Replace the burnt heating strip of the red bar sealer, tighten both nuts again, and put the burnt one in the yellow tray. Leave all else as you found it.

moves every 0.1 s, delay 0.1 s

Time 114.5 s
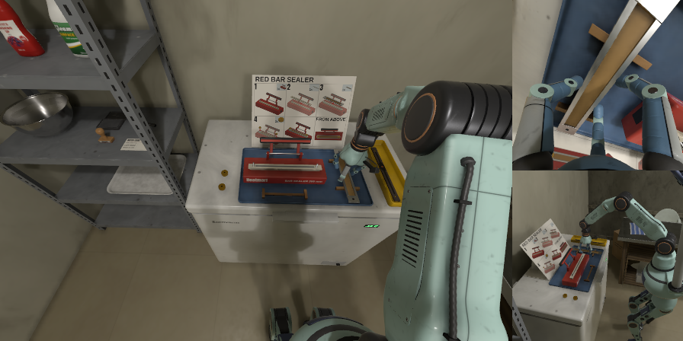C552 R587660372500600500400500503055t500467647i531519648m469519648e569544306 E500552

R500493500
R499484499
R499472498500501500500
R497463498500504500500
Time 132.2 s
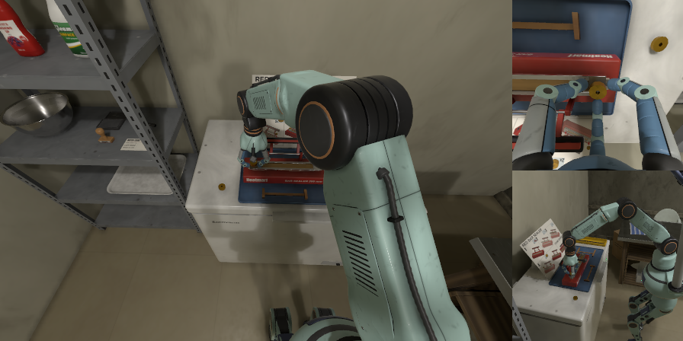C552 R497643371500600500405500531034t500475646i521513647m478512647e528540300 E500552

R500500500500446499500
R500500500500446500500
R500500500500445500500
R500500500500446500500
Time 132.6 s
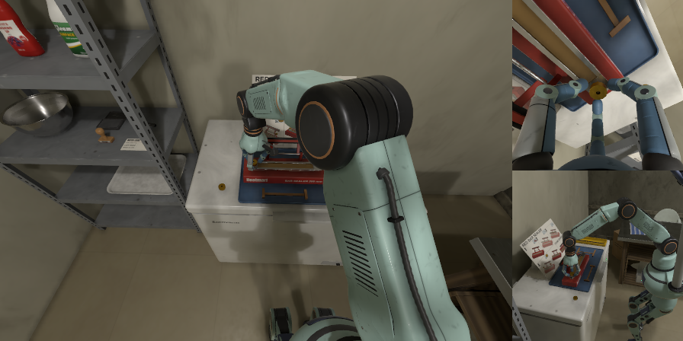C552 R497643371500600500413500451034t500475646i521513647m478512647e528540300 E500552

R500500500500446499500
R500500500501446499500
R500500500501447500500
R500500500500453500500
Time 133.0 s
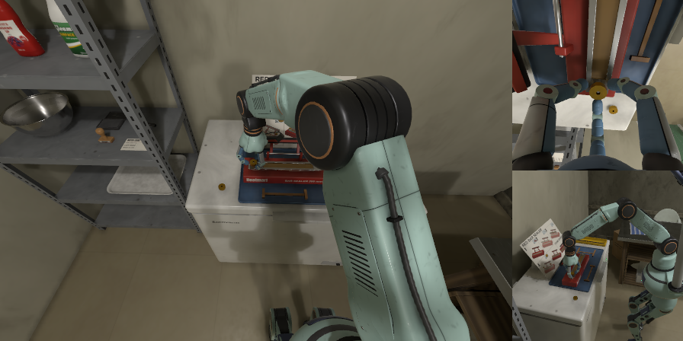C552 R497643371500600500476500403034t500475646i521513647m478512647e528540300 E500552

R500500500500460500500
R500500500500477500500
R500500500500492500500
hold
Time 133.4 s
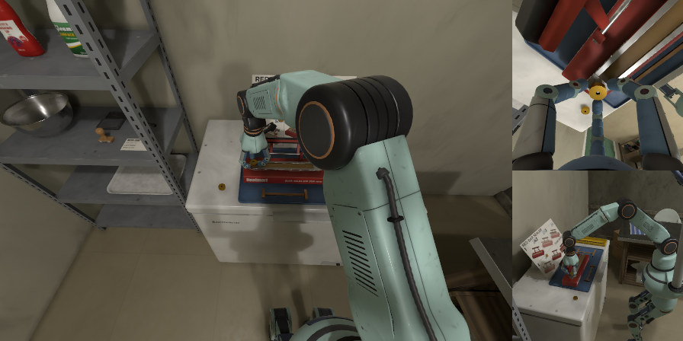C552 R497643371500600500524500403034t500475646i521513647m478512647e528540300 E500552

hold
R500500500500501500500t500504500i496497500m505498500
R500500500500502500500
R500500500500504500500t500504500i495497500m505497500
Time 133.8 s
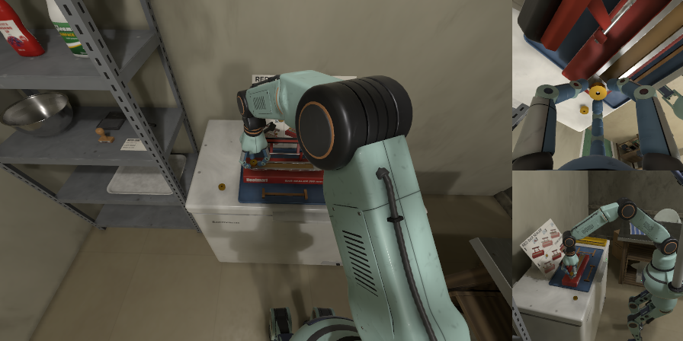C552 R497643371500600500523500403028t500478646i519511647m481511647e528540300 E500552

R500500500500507500500t500504501i495497500m505497500
R500500500500517500500t500504500i499500499m500499499
R500500501500528500500t500505500i500500499
R500500501500540500500t500503499i495497498m505496498
